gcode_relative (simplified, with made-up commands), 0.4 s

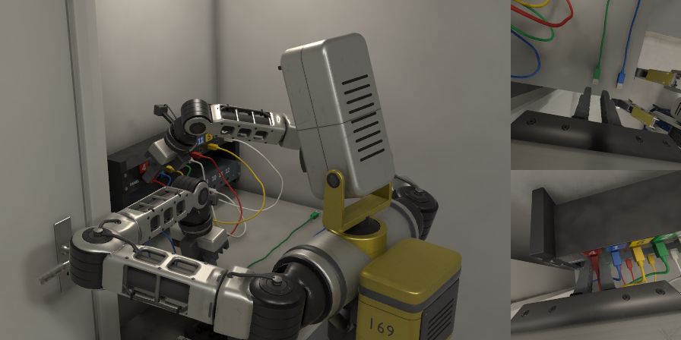R 625 -75 210, 63 8 -77, 12 -99 0, 13. L 392 -3 69, 3 -24 -97, -100 -9 -1, 18. Base. Camera -525 983 832, 58 -73 -37, -78 -63 0

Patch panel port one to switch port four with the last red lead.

T1 G91 G1 X-6.0 Y-1.2 Z-0.9 A-0.1 B0.0 C-0.1 S27.7
M100 (base) 0.5 0.1 0.0
